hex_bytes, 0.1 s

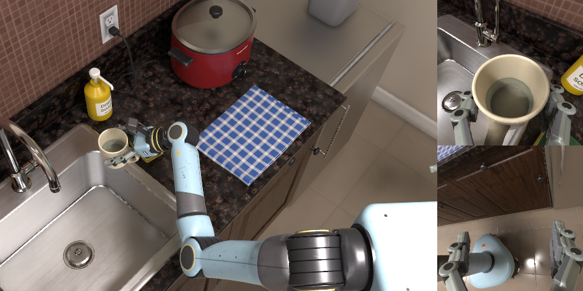R 783 1305 888, -72 67 21, 57 39 72, 104. L -183 1236 830, -85 51 13, 11 -6 99, 78. Camera 2266, 8 82 57, 100 -9 0

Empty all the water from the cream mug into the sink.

7FF80080080080080000082476883487C8057B6598
